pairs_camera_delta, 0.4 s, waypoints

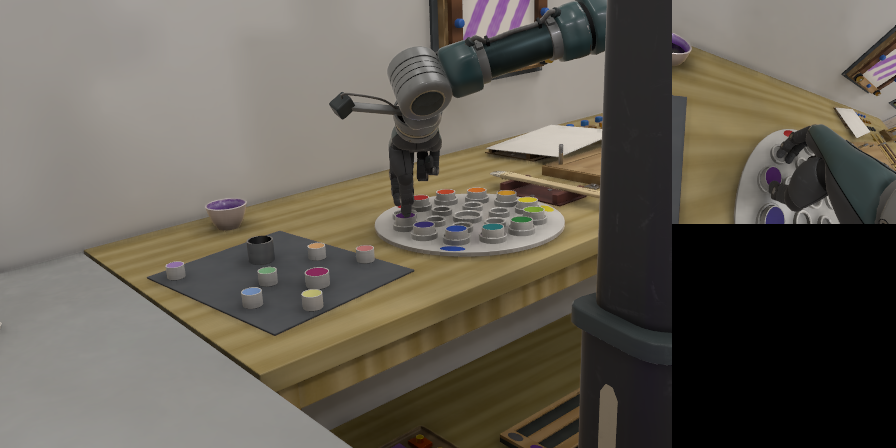R 104 -33 1125, 6 94 34, 0 -35 94, 33, tips 16 23 124, 24 72 126, 6 72 125, -10 42 58, -21 40 53. Base. Camera 372, -7 -95 -31

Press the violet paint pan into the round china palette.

position x=+5 y=+12 z=+20 rotation rx=+2.8 ry=-0.2 rz=-0.1 grip=+1 thumb thumb_x=-1 thumb_y=-1 thumb_z=+0 index index_x=-1 index_y=+0 index_z=+0 middle middle_x=+0 middle_y=+0 middle_z=+1 ring ring_x=+0 ring_y=-3 ring_z=+6 little little_x=+0 little_y=-1 little_z=+5 | base forward=+0 left=+0 turn_left=+0.0
